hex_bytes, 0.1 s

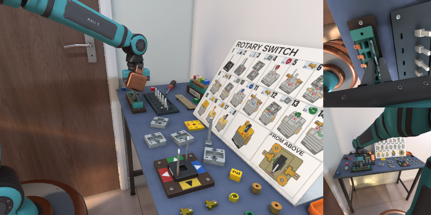R -110 302 810, 0 100 0, 95 0 31, 12. Camera 1119, 0 40 91, 100 0 0

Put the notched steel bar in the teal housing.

8028037DB800800800E26
